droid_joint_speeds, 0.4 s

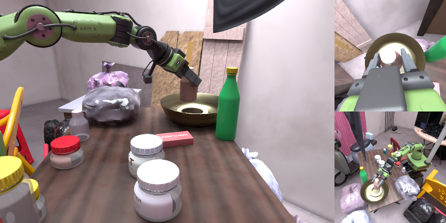R joints -27 63 1 41 1 24 0, 672 342 847, 70 36 -62, 46 -89 0, 58. Torso joints 23. Camera 567 -435 1014, 3 94 -34, 100 -3 1

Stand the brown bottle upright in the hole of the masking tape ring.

[0.00, 0.28, 0.00, -0.38, -0.02, 0.09, -0.01, 0.43, 0.000]
